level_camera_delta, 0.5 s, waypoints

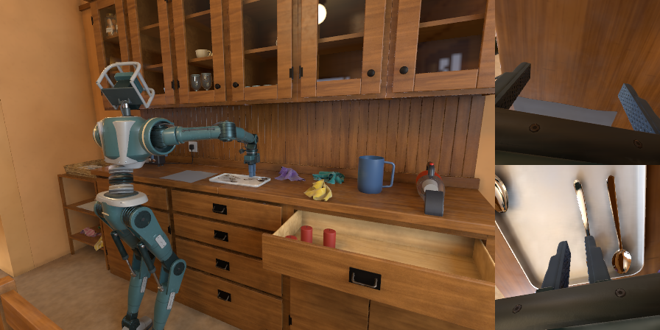R 17 368 1542, -1 100 1, 50 0 87, 20. L -633 295 1885, 1 100 0, 54 -1 84, 110. Base. Camera 599, -1 20 98, 100 3 0

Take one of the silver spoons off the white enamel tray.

R514510510500500500500 L500500500 B500500500
